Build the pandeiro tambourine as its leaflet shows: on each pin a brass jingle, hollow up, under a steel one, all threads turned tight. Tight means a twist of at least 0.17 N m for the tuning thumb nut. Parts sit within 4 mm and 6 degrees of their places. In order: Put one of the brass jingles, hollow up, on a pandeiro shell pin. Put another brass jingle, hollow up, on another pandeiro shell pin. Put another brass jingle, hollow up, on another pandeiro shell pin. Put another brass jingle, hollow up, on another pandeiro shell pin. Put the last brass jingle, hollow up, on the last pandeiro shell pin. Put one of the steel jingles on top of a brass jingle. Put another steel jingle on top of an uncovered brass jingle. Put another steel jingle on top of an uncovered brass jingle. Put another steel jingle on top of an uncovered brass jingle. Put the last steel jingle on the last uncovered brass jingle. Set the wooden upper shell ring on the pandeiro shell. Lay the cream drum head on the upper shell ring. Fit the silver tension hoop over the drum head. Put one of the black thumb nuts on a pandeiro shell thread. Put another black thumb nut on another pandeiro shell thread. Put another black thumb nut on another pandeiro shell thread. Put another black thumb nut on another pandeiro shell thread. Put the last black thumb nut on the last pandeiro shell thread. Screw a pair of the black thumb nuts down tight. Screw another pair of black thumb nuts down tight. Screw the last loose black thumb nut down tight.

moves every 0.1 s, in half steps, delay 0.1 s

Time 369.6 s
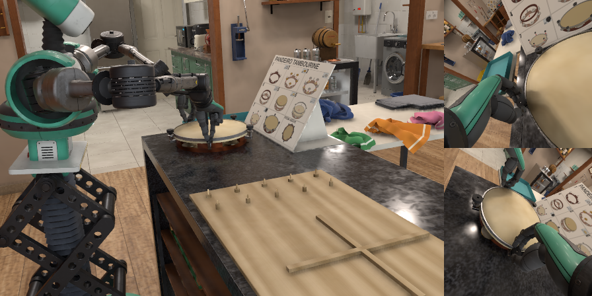C518 R484601583501600504525496597014t514533623i523560624m505564625r490543556l478542551e452541478 L464600650502600503430503429014t516468624i525439626m505440625r490457556l478458551e390531692

R500496500500508500500 L498498499500508500500t502471488i496520492m500512494
R500496500500528500500 L498498499498526499500
R498498499500544500500 L497496501498544499500e445534522
R497498501500552500500 L497498501500552500500
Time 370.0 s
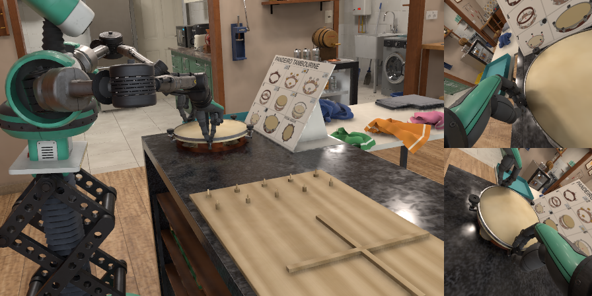C518 R484601583501600503533496594014t514533623i523560624m505564625r490543556l478542551e452541478 L465600649502600502424503435013t516468624i526439626m505440625r490457556l478458551e387533693

R499496502500548500500 L499498502501546498500
R500498500500528500500 L499498502501528498500t501473489m500511495
hold
R501498498500502500500
